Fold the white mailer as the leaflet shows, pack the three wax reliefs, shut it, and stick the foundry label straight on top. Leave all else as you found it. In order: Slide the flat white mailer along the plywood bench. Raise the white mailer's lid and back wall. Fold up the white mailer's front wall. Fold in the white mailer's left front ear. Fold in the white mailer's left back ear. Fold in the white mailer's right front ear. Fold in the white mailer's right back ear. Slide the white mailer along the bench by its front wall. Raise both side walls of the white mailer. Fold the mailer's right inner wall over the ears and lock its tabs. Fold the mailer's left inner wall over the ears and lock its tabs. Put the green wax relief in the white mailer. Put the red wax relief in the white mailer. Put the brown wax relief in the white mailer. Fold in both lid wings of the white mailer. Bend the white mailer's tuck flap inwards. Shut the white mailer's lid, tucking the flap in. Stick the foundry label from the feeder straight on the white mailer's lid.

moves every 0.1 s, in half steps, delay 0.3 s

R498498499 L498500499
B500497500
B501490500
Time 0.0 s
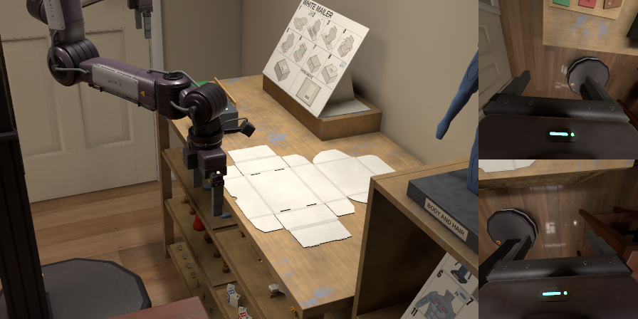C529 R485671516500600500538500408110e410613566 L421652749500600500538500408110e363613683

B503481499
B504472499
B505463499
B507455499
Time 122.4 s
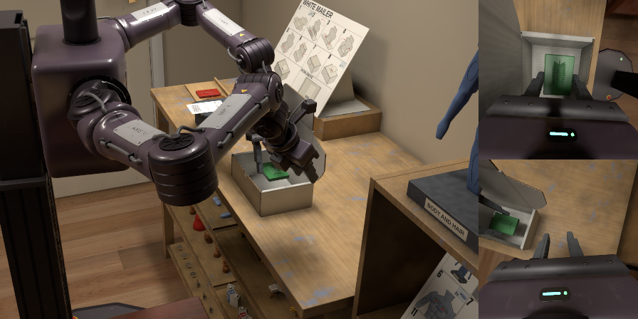C529 R540669539543582537566499425034e479612446 L524690582511595471406500465055e468604656

L499564508
L497554508
L496542505e506516496
L497530501500500500519e507512492
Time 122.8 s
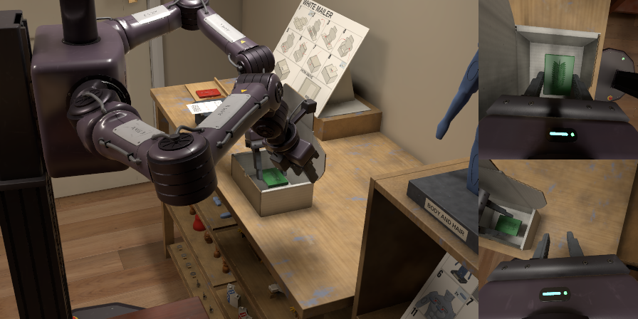C529 R540669538543582537566499425034e479612446 L524697582511595471406500466055e469608656

L497514501
L497504501
hold
hold
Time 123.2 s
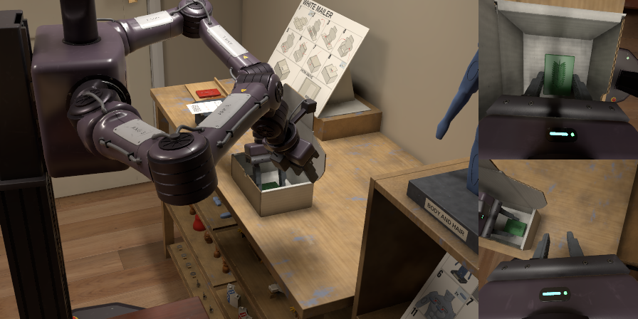C529 R540669539543582537566499425034e479612446 L524707583510595471406500466055e470612655

hold
L497490503
L490444516
L481398536
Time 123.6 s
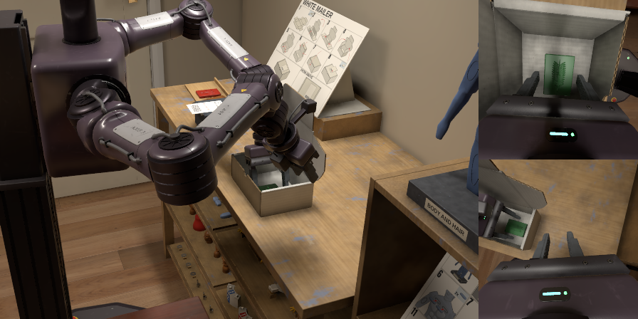C529 R540669539543582537566499425034e479612446 L524708583510595471406500466074e471613655

L469392563500498500500e445444555
L459412585500494500500e431458563
L454440607500488500500e415476572
L451462623499482502500e403492576
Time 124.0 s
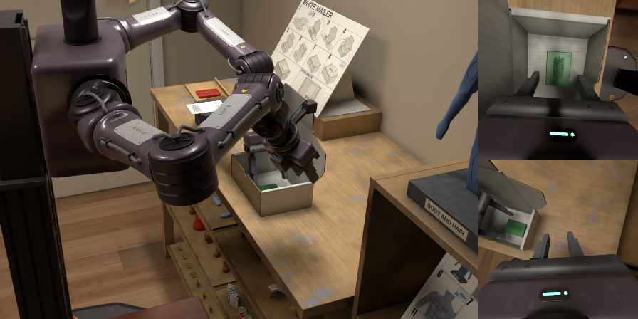C529 R540669539543582537566499425034e479612446 L522696586511595471406500465074e466607660

L449480633499478502500e397508570
L450492637501474503500e393518562
L451496640501468503500e390528553
L455498641501462503500e395530539
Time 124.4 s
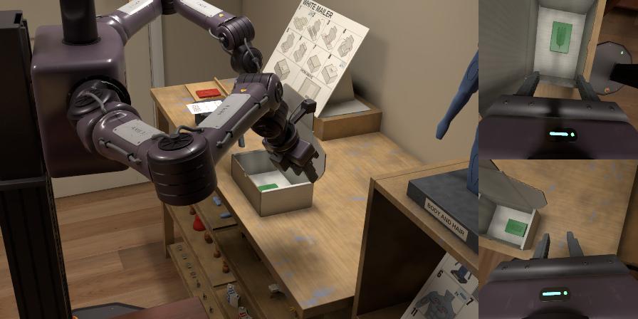C529 R540669539543582537566499425034e479612446 L513682609514595472410500457074e447601676

L457500642501458503500e401536529
L461500641502456501500e409536519
L463502642502452501500e420536510
L463502642501452503500e433532504
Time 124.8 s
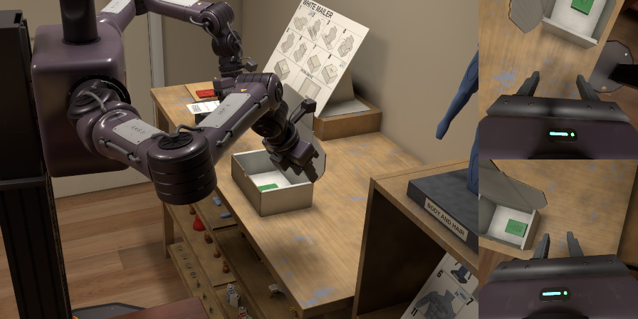C529 R540669539543582537566499425034e479612446 L502681639519595476422499437074e423606688

L460502643501452503500
L460500643501452503500
L460500643501452503500
L460500643504452501500
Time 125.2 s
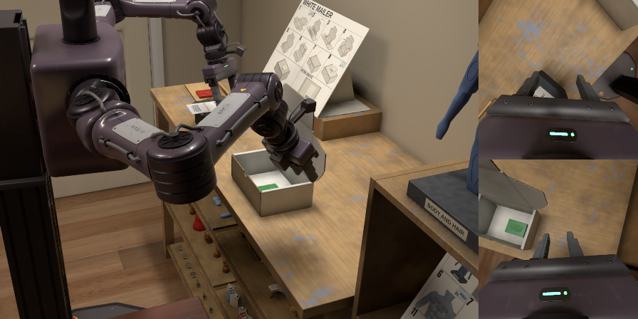C529 R540669539543582537566499425034e479612446 L494681669525595483448499414074e403615690

L460502643504452501500
L458508642501454503500
L459516640501456503500
L460524639504456501500
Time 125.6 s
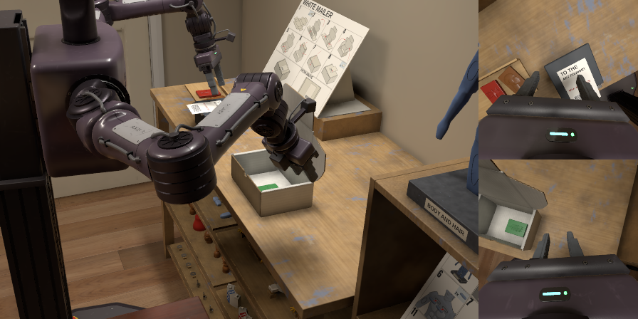C529 R540669539543582537566499425034e479612446 L486681700529596493482499402074e394620689

L461534635504458501500
L463538625504464501500e545482503
L477524579504478501500e536486500
Le517492500
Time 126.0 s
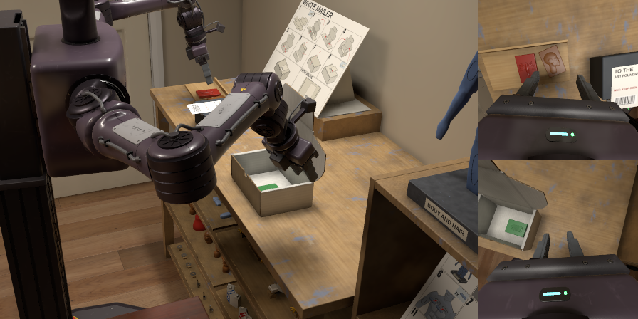C529 R540669539543582537566499425034e479612446 L477685731528596503515499401074e395620690

L499496502
hold
L498504499500500500497
L504526501
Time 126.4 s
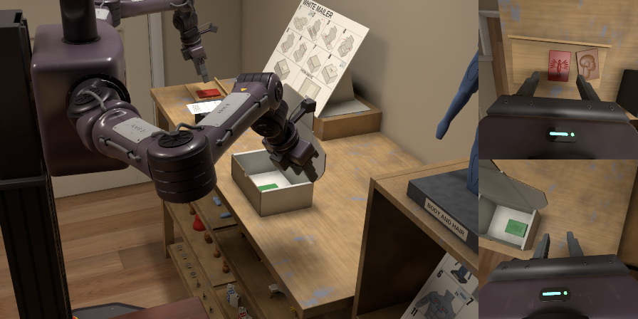C529 R540669539543582537566499425034e479612446 L472691748526596508532499405074e401617690

L510546501
L512550502
L510544501503498499500
L510536501503498499497
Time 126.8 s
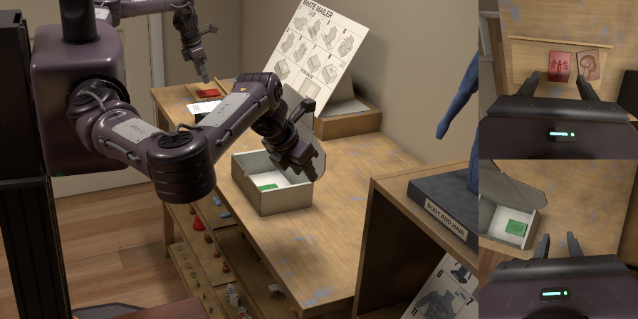C529 R540669539543582537566499425034e479612446 L472693749526596508532500405074e402617690

L507530498
L505518498500500500497
L503496492500502500500
L504444476500508500497
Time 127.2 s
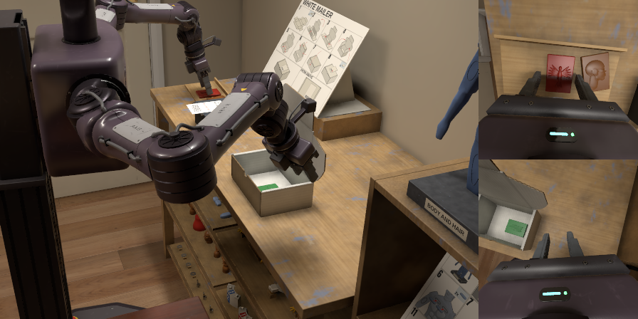C529 R540669539543582537566499425034e479612446 L475704749526596509533500406068e406619690

L505402455500516500500
L511396427501526498497
L516414402500534500500
L523440381499540502497
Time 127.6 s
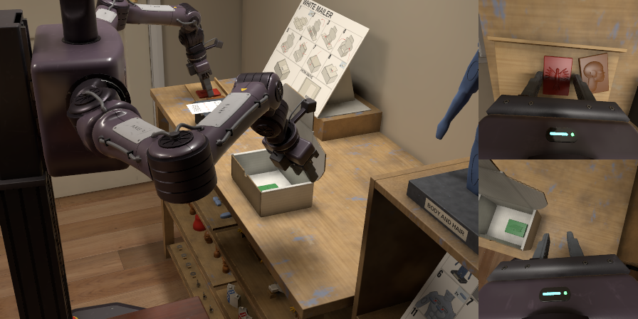C529 R540669539543582537566499425034e479612446 L476702748526596508530500405062e406618690

L527462368499544502500
L530480360500544500497
L531492356498544499500
L532498354497546501497
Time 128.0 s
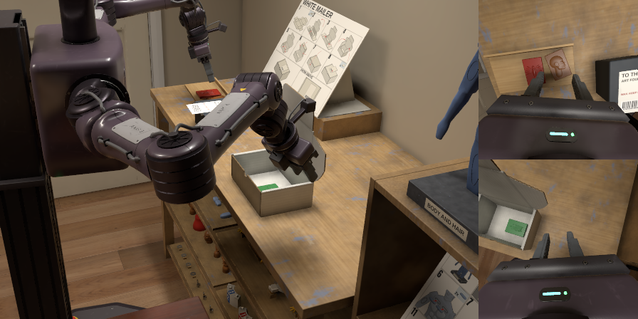C529 R540669539543582537566499425034e479612446 L480683728528596502507501400056e397619690

L533496353498546499500
L533498353498544499497
L533496353500544500500e553470500
L533498353500546500497
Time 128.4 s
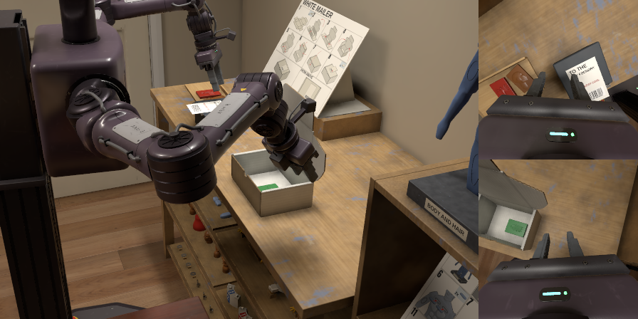C529 R540669539543582537566499425034e479612446 L488681698527596493474501404050e397619690

L534496355498546499500
L532498354497544501497
L531498356498542499500
L534498355498542499497e604466471
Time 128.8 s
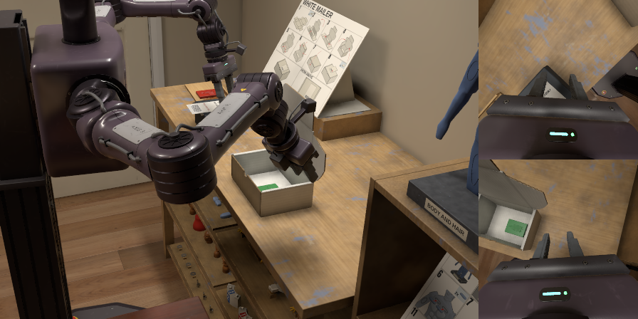C529 R540669539543582537566499425034e479612446 L496681667523596485444501417044e407613690

L537498358500538500500e612464459
L541500360500532500497e617472446
L545504361498528499500e614482434
L548510364498524499497e609490426
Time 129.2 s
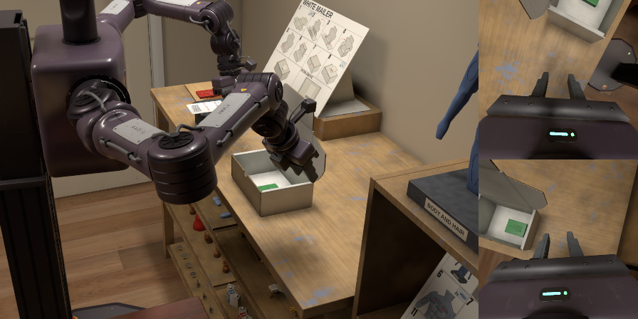C529 R540669539543582537566499425034e479612446 L503681635517596478420500440038e427607686

L548520369498520499500e604500416
L551536374498514499497e599514405
L548544388499508497500e583522408
L530530432499504497497
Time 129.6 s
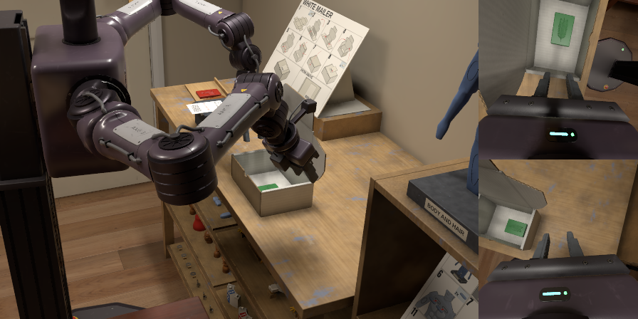C529 R540669539543582537566499425034e479612446 L514682605511596475409500459032e452602673

L509510480
L499500504499498497497
hold
L499498502500500500497
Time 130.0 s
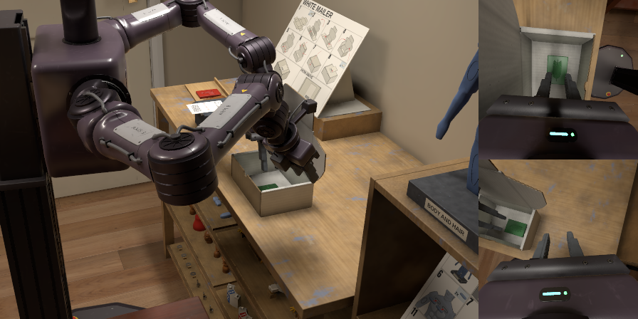C529 R540669538543582537566499425034e479612446 L524690582509596474406500466026e469605655

hold
L497498501500500500497
hold
L497498503500500500497
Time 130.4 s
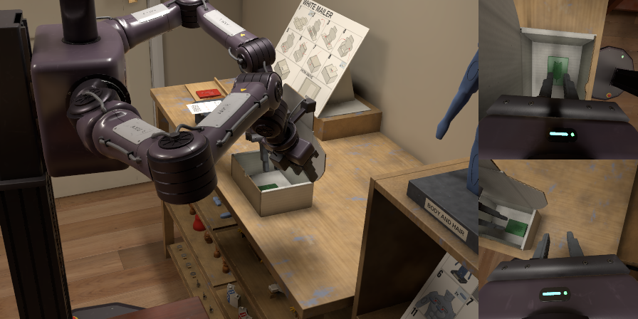C529 R540669539543582537566499425034e479612446 L524690582510596474406500465020e469605655

hold
L497500501500500500497
hold
L497498501500500500497
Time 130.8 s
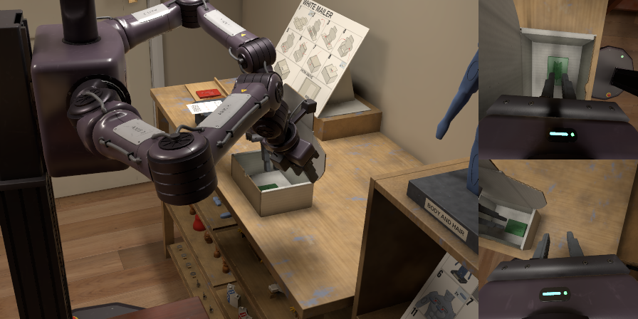C529 R540669539543582537566499425034e479612446 L524690582510596474406500465014e469605655

hold
L497498501501500498540
L484484533501498498540
L463460582500496500540
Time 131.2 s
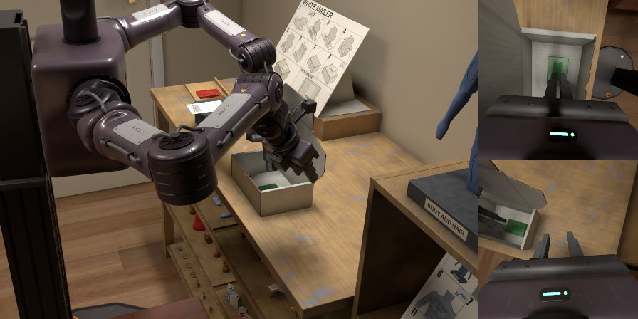C529 R540669539543582537566499425034e479612446 L524690582509596474406500465005e469605655

L447452619500492500540
L443464631500486500540e402490591
L447478634499480502536e397500581
L448490636499476502500e393512570
